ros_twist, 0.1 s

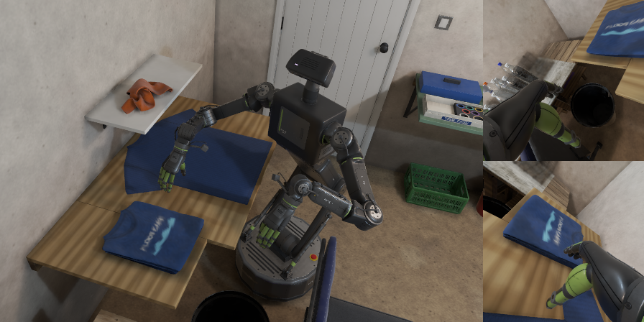R 565 -217 127, 1 -2 -100, 94 33 0, 96, tips 15 -12 123, 21 106 124, 4 106 125, -13 107 122, -28 104 102. L 485 268 182, 0 0 -100, -100 0 0, 96, tips 15 12 123, 21 -106 124, 4 -106 125, -13 -107 122, -28 -104 102. Base. Camera 1257 836 1327, -55 -53 -65, -74 67 7

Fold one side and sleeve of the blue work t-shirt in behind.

right_twist: {linear: {x: -0.006, y: -0.003, z: 0.003}, angular: {x: 0.00, y: 0.00, z: 0.00}}
right_gripper: {position: 0.096}
right_thumb: {thumb_x: 0.000, thumb_y: 0.000, thumb_z: 0.000}
right_index: {index_x: 0.000, index_y: 0.000, index_z: 0.000}
right_middle: {middle_x: 0.000, middle_y: 0.000, middle_z: 0.000}
right_ring: {ring_x: 0.000, ring_y: 0.000, ring_z: 0.000}
right_little: {little_x: 0.000, little_y: 0.000, little_z: 0.000}
left_twist: {linear: {x: 0.000, y: 0.000, z: 0.000}, angular: {x: 0.00, y: 0.00, z: 0.00}}
left_gripper: {position: 0.096}
left_thumb: {thumb_x: 0.000, thumb_y: 0.000, thumb_z: 0.000}
left_index: {index_x: 0.000, index_y: 0.000, index_z: 0.000}
left_middle: {middle_x: 0.000, middle_y: 0.000, middle_z: 0.000}
left_ring: {ring_x: 0.000, ring_y: 0.000, ring_z: 0.000}
left_little: {little_x: 0.000, little_y: 0.000, little_z: 0.000}
cmd_vel: {linear: {x: 0.000, y: 0.000}, angular: {z: 0.00}}
